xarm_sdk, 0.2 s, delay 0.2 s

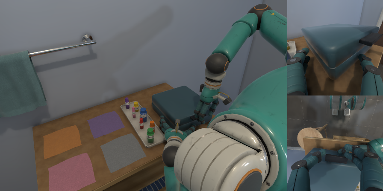R 326 -102 96, 3 1 -100, -7 100 1, 47, tips 0 -33 146, 12 32 146, -12 32 146. L 414 -31 34, 66 -72 -22, -75 -66 -9, 126, tips 0 70 147, 12 -74 147, -12 -74 147. Camera -40 427 593, 71 -45 -54, -56 -83 -5
right.set_servo_cartesian([326.3, -102.4, 96.1, 179.6, 1.8, -176.0])
right.set_gripper_position(320)
right.move_thumb(0.0, -32.8, 145.5)
right.move_index(11.5, 31.6, 146.4)
right.move_middle(-11.5, 31.9, 146.4)
left.set_servo_cartesian([413.8, -31.4, 33.5, -156.6, -76.3, -71.5])
left.set_gripper_position(850)
left.move_thumb(0.0, 70.4, 147.1)
left.move_index(11.5, -74.0, 146.6)
left.move_middle(-11.5, -74.3, 146.5)

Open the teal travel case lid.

right.set_servo_cartesian([326.3, -102.5, 96.1, 179.6, 1.8, -176.0])
right.set_gripper_position(325)
right.move_thumb(0.0, -33.4, 145.8)
right.move_index(11.5, 32.0, 146.5)
right.move_middle(-11.5, 32.3, 146.5)
left.set_servo_cartesian([418.3, -32.1, 34.0, -156.2, -76.3, -71.7])
left.set_gripper_position(847)
left.move_thumb(0.0, 74.5, 145.5)
left.move_index(11.5, -74.3, 146.6)
left.move_middle(-11.5, -74.2, 146.6)
